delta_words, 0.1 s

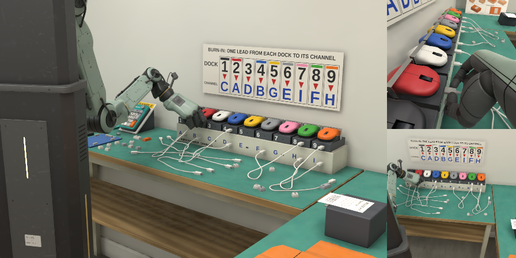R 16 470 1921, 36 85 38, 68 3 -73, 1, tips 21 42 127, 24 71 131, 8 54 76, -13 51 67. Base. Camera 552, 0 24 97, 100 0 0

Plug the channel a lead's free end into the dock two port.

R left 1 up 1 near 1 tipaway 0 open 1t500499500i500501500m500499501r500499500 B500500500
